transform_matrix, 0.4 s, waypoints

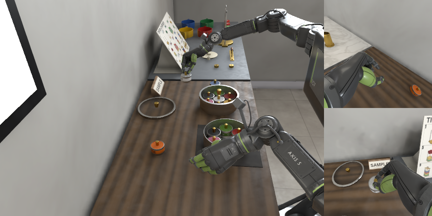R 570 -471 121, 25 55 -80, 91 -42 -1, 1, tips 15 34 124, 16 57 126, 7 44 68, -10 40 60, -21 40 54. L 491 238 187, 61 -46 -64, -61 -79 -1, 13, tips 15 -27 124, 15 -66 125, 7 -44 74, -10 -40 66, -21 -39 60. Base. Camera 466 875 778, 15 -83 -54, -99 -13 -7
right matrix: 0.342 0.905 0.252 0.570 0.721 -0.424 0.548 -0.471 0.603 -0.006 -0.797 0.121; gripper: 0.001; thumb: 0.015 0.034 0.124; index: 0.016 0.057 0.126; middle: 0.007 0.044 0.068; ring: -0.010 0.040 0.060; little: -0.021 0.040 0.054
left matrix: 0.504 -0.609 0.612 0.491 -0.397 -0.793 -0.462 0.238 0.767 -0.011 -0.642 0.187; gripper: 0.013; thumb: 0.015 -0.027 0.124; index: 0.015 -0.066 0.125; middle: 0.007 -0.044 0.074; ring: -0.010 -0.040 0.066; little: -0.021 -0.039 0.060
base: 0.000 0.000 0.000

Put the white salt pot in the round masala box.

right matrix: 0.243 0.952 0.185 0.535 0.758 -0.305 0.577 -0.390 0.606 0.000 -0.796 0.136; gripper: 0.000; thumb: 0.017 0.048 0.120; index: 0.018 0.043 0.121; middle: 0.007 0.044 0.064; ring: -0.010 0.041 0.057; little: -0.021 0.042 0.051
left matrix: 0.504 -0.609 0.612 0.491 -0.397 -0.793 -0.462 0.238 0.767 -0.010 -0.642 0.187
